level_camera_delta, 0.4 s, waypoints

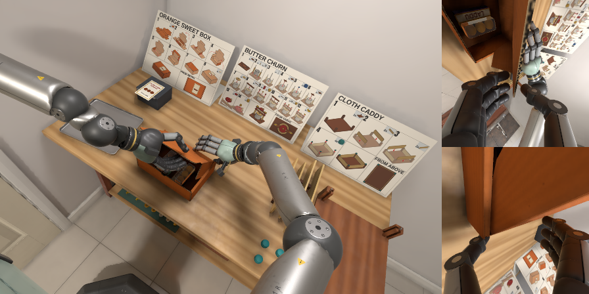R 91 729 513, -60 69 39, -71 -69 14, 91, tips 0 -56 145, 23 54 147, 0 53 147, -23 54 147. L -8 590 400, 80 57 20, 36 -72 59, 18, tips 0 18 145, 23 -19 146, 0 -17 147, -23 -17 147. Base. Camera 828, 15 79 59, 98 -19 0

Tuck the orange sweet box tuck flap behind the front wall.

R500500500500500500501t500500500i500500500m500500500r500500500 L500502500500500500491t500497500i500505499m500505499r500505499 B500500500
